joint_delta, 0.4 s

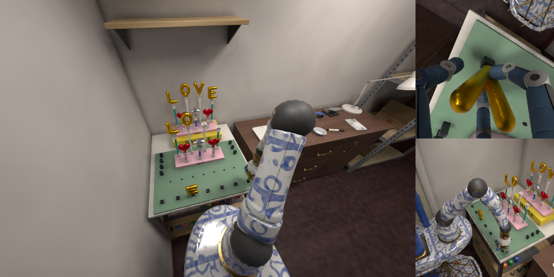R joints 38 34 2 124 0 21 -127, 364 -222 68, 2 1 -100, 0 100 1, 33, tips 0 -39 147, 15 7 143, -16 6 143. Torso joints 586. Base. Head -14 45. Camera 19 132 813, 68 -17 -71, -24 -97 0

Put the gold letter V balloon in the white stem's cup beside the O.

R498492500503500505502485t500500500i485495492m514497493 B500500500
